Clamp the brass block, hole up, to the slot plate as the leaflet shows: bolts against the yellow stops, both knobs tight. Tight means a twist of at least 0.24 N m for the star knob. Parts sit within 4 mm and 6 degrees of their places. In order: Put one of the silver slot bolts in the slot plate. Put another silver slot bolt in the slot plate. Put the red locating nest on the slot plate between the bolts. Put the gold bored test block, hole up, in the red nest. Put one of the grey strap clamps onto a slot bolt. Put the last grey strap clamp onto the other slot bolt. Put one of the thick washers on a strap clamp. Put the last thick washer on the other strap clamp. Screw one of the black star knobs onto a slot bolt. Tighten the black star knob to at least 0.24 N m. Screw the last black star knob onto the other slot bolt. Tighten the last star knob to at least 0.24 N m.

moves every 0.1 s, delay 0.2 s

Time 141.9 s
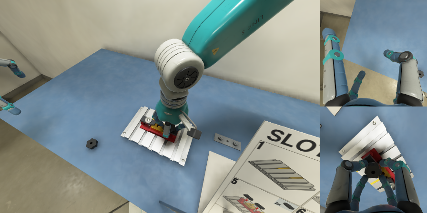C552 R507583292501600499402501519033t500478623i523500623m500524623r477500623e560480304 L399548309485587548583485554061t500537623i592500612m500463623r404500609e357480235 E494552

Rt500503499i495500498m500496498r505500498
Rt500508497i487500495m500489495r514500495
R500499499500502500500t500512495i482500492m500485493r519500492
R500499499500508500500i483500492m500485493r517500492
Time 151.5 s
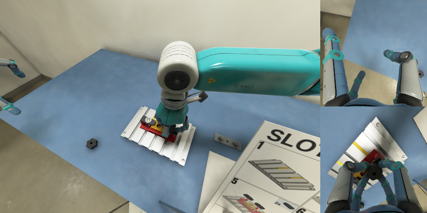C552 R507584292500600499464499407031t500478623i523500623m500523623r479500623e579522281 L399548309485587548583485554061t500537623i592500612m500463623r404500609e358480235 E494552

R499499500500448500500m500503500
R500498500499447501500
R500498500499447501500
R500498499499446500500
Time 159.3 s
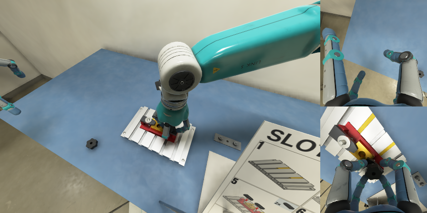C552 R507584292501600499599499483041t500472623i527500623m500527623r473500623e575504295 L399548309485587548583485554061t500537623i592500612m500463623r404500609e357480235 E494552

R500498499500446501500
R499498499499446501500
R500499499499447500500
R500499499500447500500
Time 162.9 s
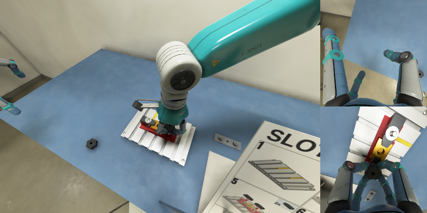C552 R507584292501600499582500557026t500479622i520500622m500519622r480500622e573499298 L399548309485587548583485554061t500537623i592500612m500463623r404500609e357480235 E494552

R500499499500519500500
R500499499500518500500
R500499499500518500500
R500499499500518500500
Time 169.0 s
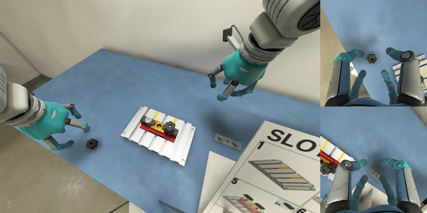C552 R550557312503596528588511454043t500472623i528500623m500528623r472500623e619481287 L439582288501599512490488599061t500541624i534500623m500466624r466500623e382522238 E494552

R546479519509500499500 L503504498t500497500i498500500m500502500r502500500
R544480519509500499500e526474474 L501499499t500495499i495500499m500505499r505500499
R541481518509500499500e522475475 Lt500489497i488500496m500512496r511500496
R535483515508500499500 L499499500t500498500i501500500m500498500r498500500
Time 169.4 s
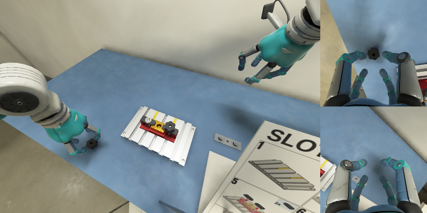C552 R570549321505591541588516455043t500472623i528500623m500528623r472500623e632470276 L442587286502600500482500598048t500533623i528500623m500472623r472500623e386524239 E494552

R524488510505500499500 Lm500495501
R513493506503500500500
R505497502 Li504500501
hold
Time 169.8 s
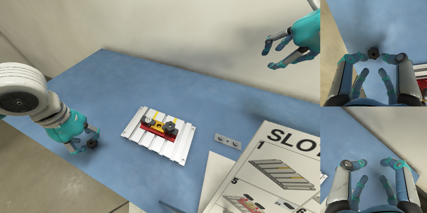C552 R582543328506587549588519457043t500472623i528500623m500528623r472500623e637464269 L442587286502600501482500598043t500529623i527500622m500472623r472500622e386524239 E494552

R500499499
hold
L500502499t500498499i497500499m500503499r502500499
L499507500500500501500t500494498i492500498m500508498r508500498
L499514500t500498500i498500500m500502500r502500500
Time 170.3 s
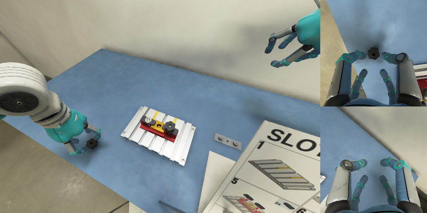C552 R583543328505586550588519457043t500472623i528500623m500528623r472500623e638464268 L442587286502600501482500598045t500529623i529500623m500471623r470500623e386524239 E494552

L499519501499500501500t500501501i502500501m500498501r499500501
L499520500
L500516500
L500510499m500499500
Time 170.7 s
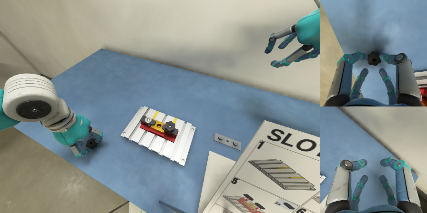C552 R583543328505586550588519457043t500472623i528500623m500528623r472500623e637464268 L441595286500600500482500598042t500528623i527500623m500472623r472500623e388526239 E494552

hold
hold
Lt500495500i496500500m500504500r504500500
L500499500t500490500i489500500m500511500r511500500
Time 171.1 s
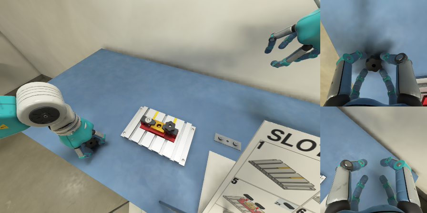C552 R583543328505586550588519457043t500472623i528500623m500528623r472500623e637464268 L441598286500600500482500598043t500528623i528500623m500471623r472500623e389527239 E494552

Lt500495498i493500498m500506498r506500498
Lt500497500i498500500m500502500r502500500
Lt500498499i497500499m500503499r502500499
Lt500491497i488500496m500512496r511500496
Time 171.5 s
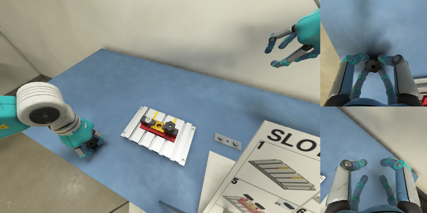C552 R583543328505586550588519457043t500472623i528500623m500528623r472500623e637464268 L441598287500600500482500598031t500522623i522500623m500477623r478500622e389527239 E494552

L500499499t500486494i480500491m500520491r520500491
Lt500484492i477500488m500523488r522500489
Lm500522489
hold
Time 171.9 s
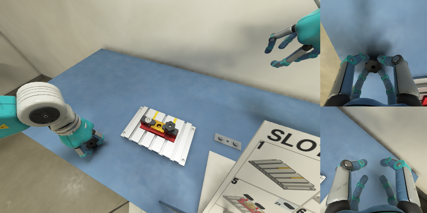C552 R583543328505586550588519457043t500472623i528500623m500528623r472500623e637464268 L441598286500600500482500598027t500520622i520500622m500479622r480500622e389527239 E494552

hold
L500492500i479500489
L503485501500499500500
L514477504501496500500
L526472508500492500500
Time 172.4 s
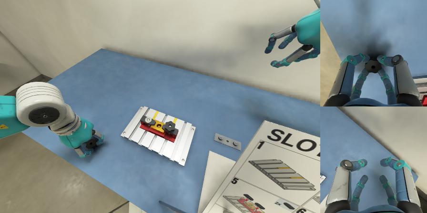C552 R583543328505586550588519457043t500472623i528500623m500528623r472500623e637464268 L442596287500600500482500598027t500519622i520500622m500479622r480500622e389526239 E494552

L536470512500489500500
L542473514500487500500
L545477514500486500500e534501527
L546479515500486500500e534495532
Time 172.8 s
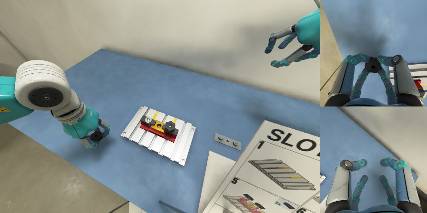C552 R583543328505586550588519457043t500472623i528500623m500528623r472500623e637464268 L453585290501600500469500595027t500519622i520500622m500479622r480500622e398528247 E494552

L547483515501486500500e534490534
L547488515501485500500e538493528
L546491515500486499500e539492524
L543494513500487499500e537491521
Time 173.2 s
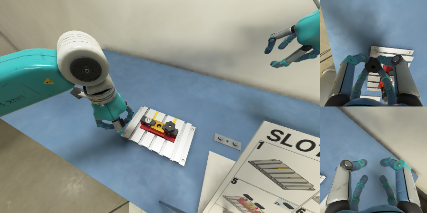C552 R583543328505586550588519457043t500472623i528500623m500528623r472500623e637464268 L473578297501600501450500587027t500519622i520500622m500479622r480500622e413526260 E494552

L532497510501490499500e528493514
L520498506501494500500
L508498502
L502499500500499500500
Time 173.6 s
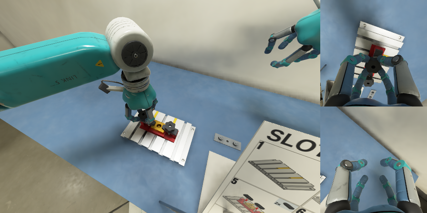C552 R583543328505586550588519457043t500472623i528500623m500528623r472500623e637464268 L489576302501600501436501577027t500519622i520500622m500479622r480500622e426523266 E494552

hold
hold
hold
L499500499
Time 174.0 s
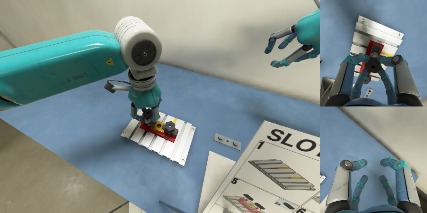C552 R583543328505586550588519457043t500472623i528500623m500528623r472500623e637464268 L491576302501600500435500576027t500519622i520500622m500479622r480500622e427523266 E494552

L499503500
L499504500499500501500
L499504500
L500504500
L500504500499500500500
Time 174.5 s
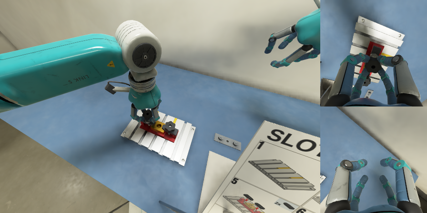C552 R583543328505586550588519457043t500472623i528500623m500528623r472500623e637464268 L490578303500600500435501576027t500519622i520500622m500479622r480500622e427523266 E494552

L500504500
L500504500
L500504499
L500503499
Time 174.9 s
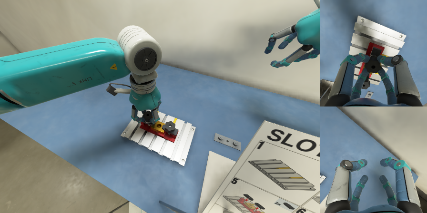C552 R583543328505586550588519457043t500472623i528500623m500528623r472500623e637464268 L490580303500600499435501576027t500519622i520500622m500479622r480500622e428523266 E494552

hold
L500500499
hold
hold
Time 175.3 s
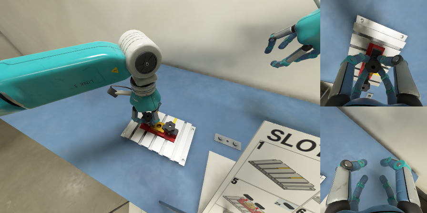C552 R583543328505586550588519457043t500472623i528500623m500528623r472500623e637464268 L490581303500600499435501576026t500519622i520500622m500479622r480500622e428523266 E494552

L500499499500508500500
L500499500500518500500
L500500500500533500500
L500500500500546500500
L500499500500552499500
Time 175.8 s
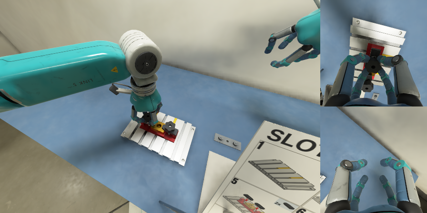C552 R583543328505586550588519457043t500472623i528500623m500528623r472500623e637464268 L490581303500600499457501590026t500519622i520500622m500479622r480500622e427521268 E494552

L500499500499553499500
L501500500499553499500
L501500499500554499500e499489509
L501499499500554499500
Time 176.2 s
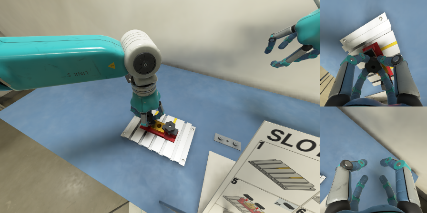C552 R583543328505586550588519457043t500472623i528500623m500528623r472500623e638464268 L491581303500600499533501595026t500519622i520500622m500479622r480500622e426514274 E494552

L500499499500554499500
L500500499500553499500
L501499499499553499500
L501499499499554499500
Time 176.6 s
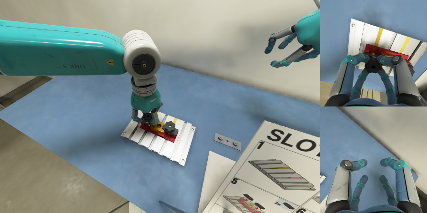C552 R583543328505586550588519457043t500472623i528500623m500528623r472500623e637464268 L491581303500600499590500543026t500519622i520500622m500479622r480500622e425509278 E494552

L501499499500554499500
L500499498500554499500
L500499498499553499500e502492505
L500499499499553499500
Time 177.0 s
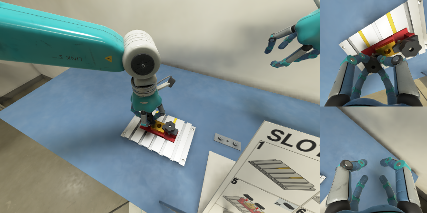C552 R583543328505586550588519457043t500472623i528500623m500528623r472500623e637464268 L491581302500600499594499466026t500519622i520500622m500479622r480500622e426503282 E494552

L500499499500554499500
L499499499500554499500
L499499498499553500500
L499499499499553500500
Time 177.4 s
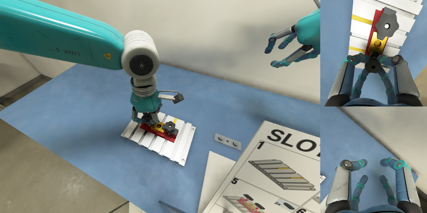C552 R583543328505586550588519457043t500472623i528500623m500528623r472500623e637464268 L491581302501600499542499409026t500519622i520500622m500479622r480500622e427499284 E494552

L499499499499554499500
L499499499499554499500
L499499499500553499500
L499499499500553499500
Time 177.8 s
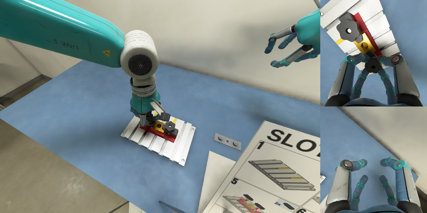C552 R583543328505586550588519457043t500472623i528500623m500528623r472500623e637464268 L491581302500600498465498406026t500519622i520500622m500479622r480500622e428494286 E494552

L499499499500551500500t500489495i483500492m500517492r516500493e503496502
L499499500500539500500t500496499i494500498m500506498r506500498
L499499500500524500500t500501500i501500500m500499500r499500500
L499499499500505500500t500502500i502500500m500498500r498500500
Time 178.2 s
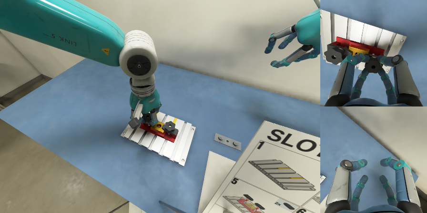C552 R583543328505586550588519457043t500472623i528500623m500528623r472500623e637464268 L490581302500600499413500451027t500520623i520500622m500479622r480500622e429492287 E494552

L500499499500487501500t500503500i503500500m500497500r497500500
L500499499500468501500t500504500i504500500m500497500r497500500
L501499499500454500500m500497500r497500500
L500499500500448500500r498500500
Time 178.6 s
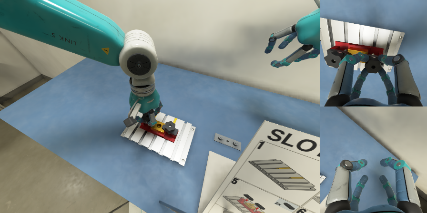C552 R583543328505586550588519457043t500472623i528500623m500528623r472500623e637464268 L490581302500600498421499439034t500523623i524500623m500476623r476500622e429492287 E494552

L500499500500447501500t500502500i502500500r498500500
L500499500501446501500t500502500m500499500
L501498499501446501500r498500500
L500498499500446501500i501500500m500499500
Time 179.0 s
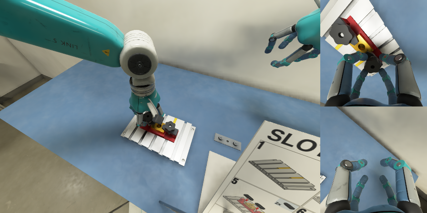C552 R583543328505586550588519457043t500472623i528500623m500528623r472500623e638464268 L490581303500600498487498401039t500526623i526500623m500474623r474500623e428496286 E494552

L500499499500446501500t500501500
L500499499501447501500
L501499499501447501500e496513492
L501499499501446500500
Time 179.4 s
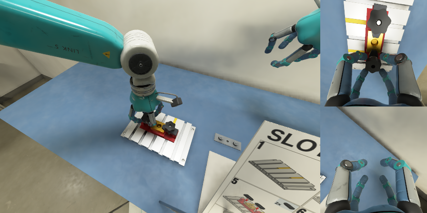C552 R583543328505586550588519457043t500472623i528500623m500528623r472500623e638464268 L490581302500600498561499421041t500527623i527500623m500473623r473500623e427499284 E494552

L500499499501447501500
L500498500500447501500
L501499500500446501500
L500499499501447501500
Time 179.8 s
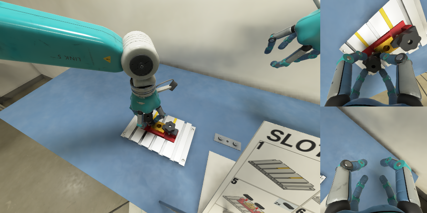C552 R583543328505586550588519457043t500472623i528500623m500528623r472500623e637464268 L490581303500600498599499488041t500528623i527500623m500473623r473500623e425505281 E494552

L500499498501447501500
L500499499501446501500
L501498499501446501500
L501498499501446501500e501517488
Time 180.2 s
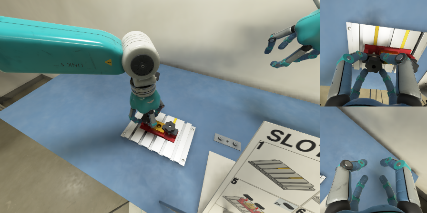C552 R583543328505586550588519457043t500472623i528500623m500528623r472500623e637464268 L490582303500600499578501562041t500528623i527500623m500473623r473500623e425510277 E494552

L501499499500447500500
L500499499500447500500
L500499500501447501500
L501499499501447501500
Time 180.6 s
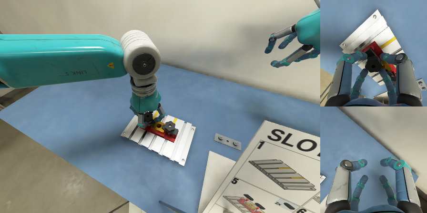C552 R583543328505586550588519457043t500472623i528500623m500528623r472500623e638464268 L491581303501600499511501599041t500528623i527500623m500473623r473500623e425517272 E494552

L501499499500448501500t500497500i497500500m500503500r503500500
L500499499500460501500t500492500i493500500m500507500r508500500
L500499499500475501500t500496499i494500499m500506499r506500499
L500499500500488500500t500498500i498500500m500502500r501500500
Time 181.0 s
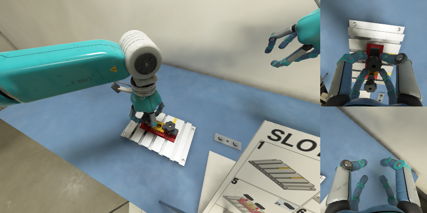C552 R583543328505586550588519457043t500472623i528500623m500528623r472500623e637464268 L491581303500600499443501582036t500525623i525500623m500475623r475500623e428522267 E494552

Li496500500m500504500r504500500
L500498499t500501501i501500501m500503501r499500501
Lm500504500
Lt500495498i493500497m500506497r506500497
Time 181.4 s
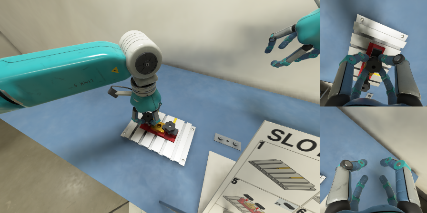C552 R583543328505586550588519457043t500472623i528500623m500528623r472500623e638464268 L491581303501600498435502576031t500523623i522500623m500479623r478500623e428523267 E494552

Lt500489495i484500493m500514493r515500493
L500499500500505500500t500483492i477500488m500520488r522500488
L500499500500513500500i479500489r521500490
L500498500500526500500t500485493m500519490
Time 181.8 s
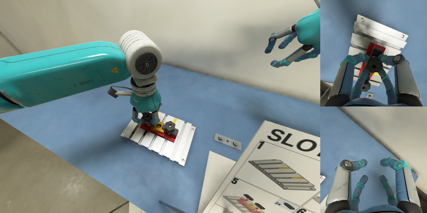C552 R583543328505586550588519457043t500472623i528500623m500528623r472500623e638464268 L491581303500600498437502577027t500522622i520500622m500481622r480500622e428522267 E494552

L500498499500541499500
L500498499500551499500e496488510
L500498499500553499500
L500499500500554499500
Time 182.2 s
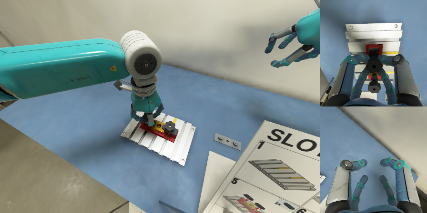C552 R583543328505586550588519457043t500472623i528500623m500528623r472500623e637464268 L491582302500600499486501599026t500522622i520500622m500481622r480500622e426518271 E494552

L500499500500553499500
L500498499500553499500
L500498499499553499500
L500499500499554499500
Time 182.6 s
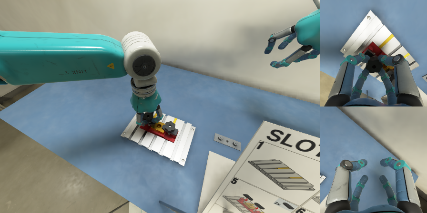C552 R583543328505586550588519457043t500472623i528500623m500528623r472500623e637464268 L491582303500600499560500580026t500522622i520500622m500481622r480500622e425512276 E494552

L500499500500554499500
L500498499500553499500e500490507
L500498499500553499500
L500499499499554499500
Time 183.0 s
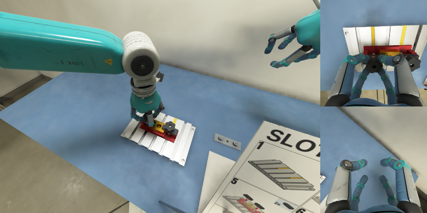C552 R583543328505586550588519457043t500472623i528500623m500528623r472500623e637464268 L491582303501600499599500513026t500521622i520500622m500481622r480500622e425506280 E494552

L500499499499554499500
L500498499500554499500
L500498499500554499500
L500499499500553499500
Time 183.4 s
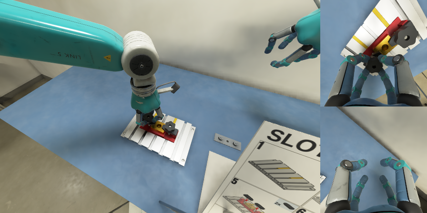C552 R583543328505586550588519457043t500472623i528500623m500528623r472500623e637464268 L491582303501600499579499438026t500521622i520500622m500481622r480500622e426501283 E494552

L500499499500553499500
L500498499499553500500e504493503
L500498499499554500500m500518491
L500499499500554499500
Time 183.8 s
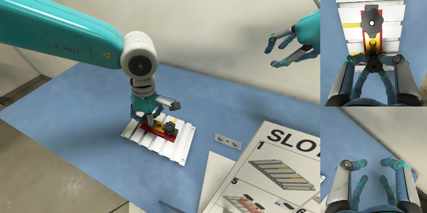C552 R583543328505586550588519457043t500472623i528500623m500528623r472500623e637464268 L491582303501600498512498401026t500521622i520500622m500481622r480500622e428497285 E494552

L500499499500553499500
L499498499500553500500
L500498499500554500500t500486493i481500490m500517492r519500490
L500499499499545500500t500493497i490500496m500509497r510500496
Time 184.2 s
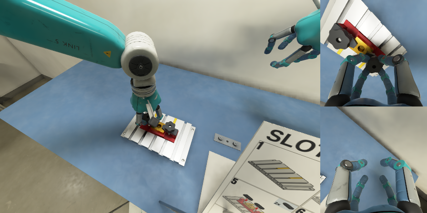C552 R583543328505586550588519457043t500472623i528500623m500528623r472500623e637464268 L491582303500600499438499422026t500521622i520500622m500481622r480500622e429493287 E494552

L500499500499531500500t500501500i500500501m500500501r500500501
L499498499500512500500t500502500i501500500m500499500r499500500
L499499499500494500500t500503500i503500500m500497500r497500500
L499499499500475500500t500503500i503500499m500497499r497500499
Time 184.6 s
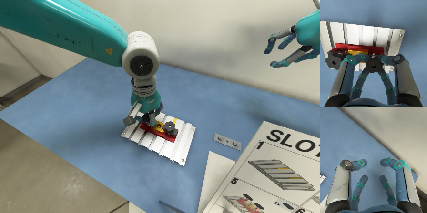C552 R583543328505586550588519457043t500472623i528500623m500528623r472500623e637464268 L491582303500600498409499458030t500523623i521500623m500480623r478500623e431491287 E494552

L500499499500459500500
L500499499501449501500t500501500
L500499500501447501500i502500500m500498500r498500500
L501498500500446501500m500498500e495512495
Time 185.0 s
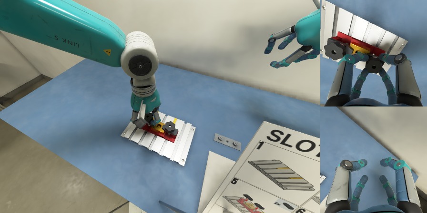C552 R583543328505586550588519457043t500472623i528500623m500528623r472500623e637464268 L491582303500600498443499418035t500526623i524500622m500477622r476500622e429493287 E494552

L500499499500446501500t500501500i502500501m500497501r498500501
L500499499501446501500i502500501m500497501
L500498499501447501500i502500501r498500501
L500499499500447500500
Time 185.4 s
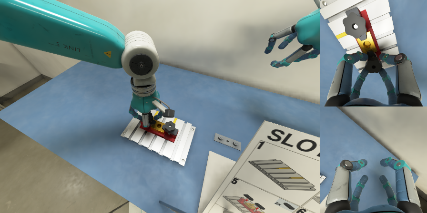C552 R583543328505586550588519457043t500472623i528500623m500528623r472500623e638464268 L491582303500600498519498402039t500527623i526500623m500474622r474500623e428498285 E494552

L500499499500447500500t500501500m500499500
L500499499501446501500i501500500
L501498499501446501500m500499500
L501499499500447501500
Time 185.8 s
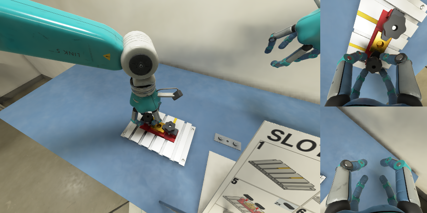C552 R583543328505586550588519457043t500472623i528500623m500528623r472500623e638464268 L491582303501600498583498444041t500528623i527500623m500473623r473500623e426502283 E494552

L500499499500447501500
L500499499501446501500
L500498499501446501500
L501499499500446501500e499516489
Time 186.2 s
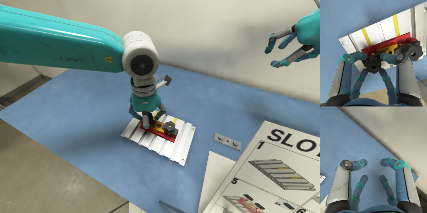C552 R583543328505586550588519457043t500472623i528500623m500528623r472500623e637464268 L491582303501600499598500520042t500528623i528500623m500473623r473500623e425506280 E494552

L501499499500447501500
L500499499501447501500
L500498499501447501500
L500499499501446501500
